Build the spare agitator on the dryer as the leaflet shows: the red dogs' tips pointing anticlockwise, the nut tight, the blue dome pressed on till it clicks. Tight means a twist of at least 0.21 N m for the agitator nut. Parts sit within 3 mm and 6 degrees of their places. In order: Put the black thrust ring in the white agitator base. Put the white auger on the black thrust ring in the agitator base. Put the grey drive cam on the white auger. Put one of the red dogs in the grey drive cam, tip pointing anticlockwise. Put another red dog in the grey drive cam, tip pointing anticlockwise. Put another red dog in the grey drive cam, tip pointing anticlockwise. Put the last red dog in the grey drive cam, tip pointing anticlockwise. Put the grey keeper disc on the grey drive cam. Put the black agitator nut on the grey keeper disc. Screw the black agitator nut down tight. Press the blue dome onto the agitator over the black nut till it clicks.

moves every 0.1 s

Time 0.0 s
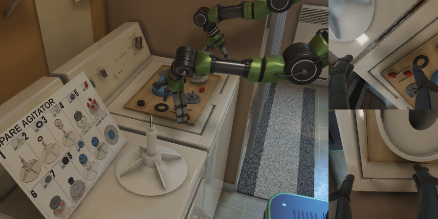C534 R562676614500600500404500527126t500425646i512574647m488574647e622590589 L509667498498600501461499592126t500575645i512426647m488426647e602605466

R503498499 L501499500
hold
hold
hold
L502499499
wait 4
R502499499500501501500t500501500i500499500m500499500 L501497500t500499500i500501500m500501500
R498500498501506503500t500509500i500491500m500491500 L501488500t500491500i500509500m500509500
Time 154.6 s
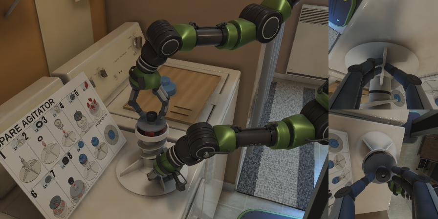C534 R490637446516598493598483491037t500473646i512526647m488526647e574584492 L498684428482589542408500461000t500509645i512493646m488492646e609628426

R501498500503455503500
R502499501502472502500
R502499501501486501500
hold
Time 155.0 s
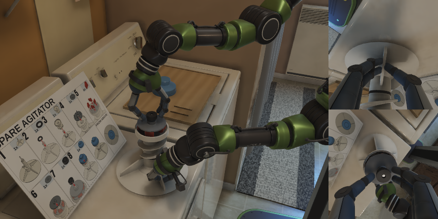C534 R490637446514599503594486531037t500473646i512526647m488526647e574585493 L498684428482589542408500461000t500509645i512493646m488492646e609628426

hold
hold
Rt500504500i500496500m500496500
Rt500505500i500495500m500495500
Rt500505500i500495500m500495500
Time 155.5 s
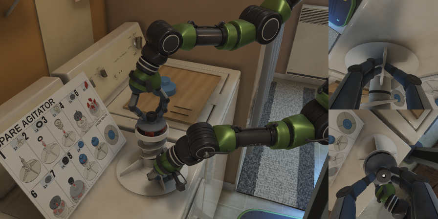C534 R490637446514599503594486532030t500476646i512523647m488523647e574585493 L498684428482589542408500461000t500509645i512493646m488492646e609628426

R502499501500501500500t500505500i500495500m500495500
Rt500502500i500495500m500495500
Ri500499500m500499500
R502499502499501500500t500506498i500497499m500496499
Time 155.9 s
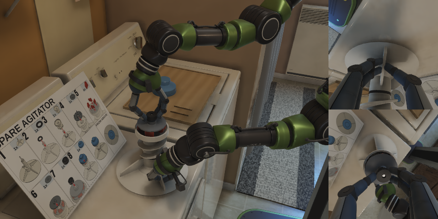C534 R490637446514599503594486531026t500477646i512521647m488521647e574585493 L498684428482589542408500461000t500509645i512493646m488492646e609628426

R502499502499502500500t500510496i500494497m500494497
R502499502499509500500t500511496i500493497m500492497
R502498502499518500500t500511496i500492497m500492497
R502498503497532499500i500492498
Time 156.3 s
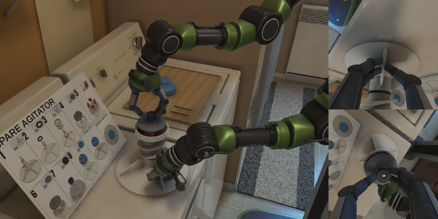C534 R490637446515599499597486518024t500479645i512520646m488520646e574585493 L498684428482589542408500461000t500509645i512493646m488492646e609628426

R503498503496544498500
R503499504495555497500
R503499504495561497500
R504499504494564497500
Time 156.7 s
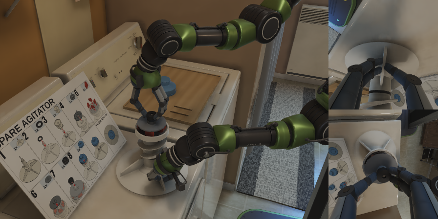C534 R490637447513598483588481456023t500479645i512519646m488520646e574584492 L498684428482589542408500461000t500509645i512493646m488492646e609628426

R504499503494565497500
R505499503494565497500
R505499502494565496500
R505499502494566496500
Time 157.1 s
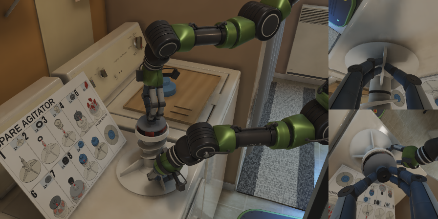C534 R490638447498596471531473409024t500480644i512520646m488520647e572581491 L498684428483589542408500461000t500509645i512493646m488492646e609628426

R506499501494566496500
R506498500494565496500
R505499500494565496500
R505499499493565496500t500509498i500491497m500490497
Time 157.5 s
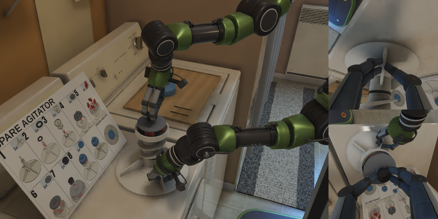C534 R491638447479594475456468416024t500480644i512521647m488521647e570577490 L498684428482589542408500461000t500509645i512493646m488492646e609628426

R504499499493565496500
R504499499492565496500
R503498499493566497500
R503498498493566497500
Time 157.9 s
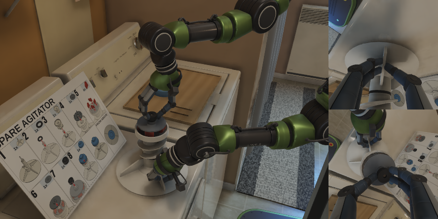C534 R491638446468594489409466475024t500480644i512521647m488521647e569575491 L498684428482589542408500461000t500509645i512493646m488492646e609628426

R502499498493566497500
R502499499492565497500
R501499499493565497500
R501499499493566497500
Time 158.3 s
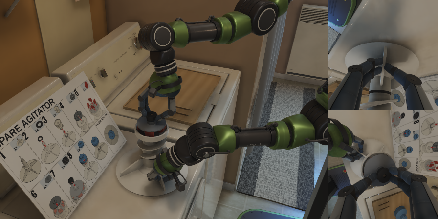C534 R491637446470595508418470549024t500479645i512520647m488520647e569577492 L498684428482589542408500461000t500509645i512493646m488492646e609628426

R501499499493566497500
R500499500493566497500
R500499500493565497500
R500499501493565497500
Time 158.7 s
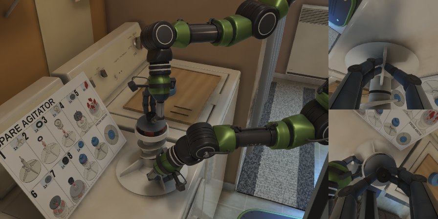C534 R490637445486597519477478595024t500479645i512520646m488519646e571581493 L498684428482589542408500461000t500509645i512493646m488492646e609628426

R500499501494565498500
R500499502494566498500
R500499502494564498500
R500499502494556498500
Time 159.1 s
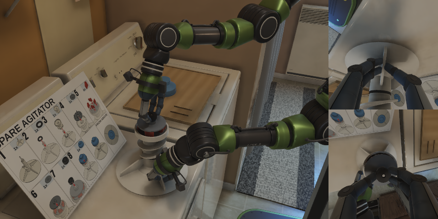C534 R490637446504599516550484585024t500478645i512519646m488518646e573584494 L498684428482589542408500461000t500509645i512493646m488492646e609628426

R501499502495545499500m500494498
R501499502497529500500
R502499501499514500500
R502499501
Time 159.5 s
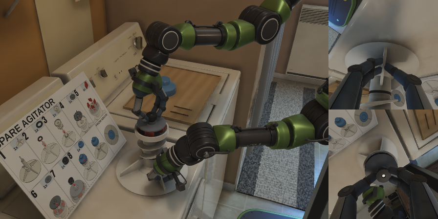C534 R490638446510599510575486564023t500478645i512519646m488519646e574585494 L498684428482589542408500461000t500509645i512493646m488492646e609628426

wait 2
Rt500508498i500495499m500495499
Rt500503499i500498499m500498499
Rt500499500i500501500m500501500
R502499501500498500500t500498500i500502500m500502500
R502499501501490501500t500497500i500503500m500503500
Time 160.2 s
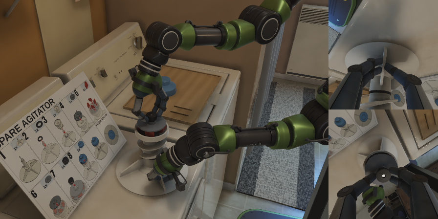C534 R490638446509599511574486566027t500476646i512521646m488520646e574585494 L498684428482589542408500461000t500509645i512493646m488492646e609628426

R503499501502481501500t500496500i500504500m500504500
R503499501503468502500m500504500
R504499500504456502500i500503500m500504500
R504498500505445503500
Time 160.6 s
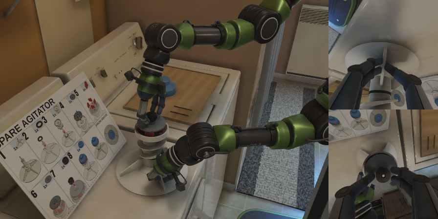C534 R490638446501598518542483589035t500473646i512525646m488525646e573585494 L498684428482589542408500461000t500509645i512493646m488492646e609628426

R505499500505439503500i500502501 Lt500476487i500523486m500524486
R505499501505436503500m500501501
R505499501505435503500
R504499502505434503500
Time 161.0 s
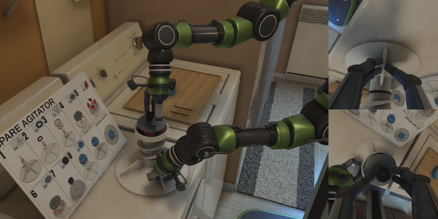C534 R491638446483597518470477593037t500473646i512526647m488526647e572583494 L498684428482589542408500461000t500509645i512493646m488492646e609628426

R504498502506434503500
R504499502506435503500
R504499502506435503500
R504499503506435503500
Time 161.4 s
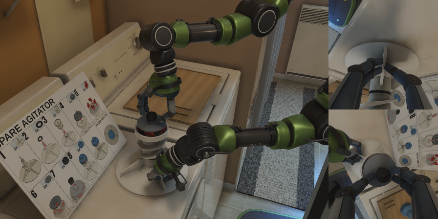C534 R491638446468595505415469542037t500473646i512526647m488526647e570579493 L498684428482589542408500461000t500509645i512493646m488492646e609628426

R504499504506435502500
R503498504506435502500
R502498504506435503500
R503499504507434503500
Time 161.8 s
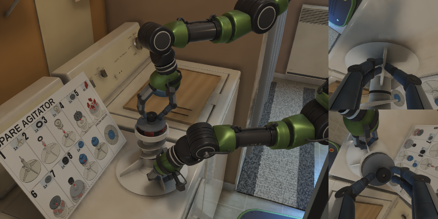C534 R491638447468594486412465468037t500473646i512526647m488526647e569576491 L498684428482589542408500461000t500509645i512493646m488492646e609628426

R502499503507434503500
R502498503507434503500
R501498503507435503500
R501498503506435504500
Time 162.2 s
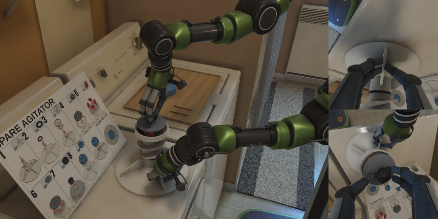C534 R490638447482594472464467413037t500473646i512526647m488526647e570576490 L498684428482589542408500461000t500509645i512493646m488492646e609628426

R500498502506435504500
R500499502507434504500
R500498501507434504500
R500499501507435504500
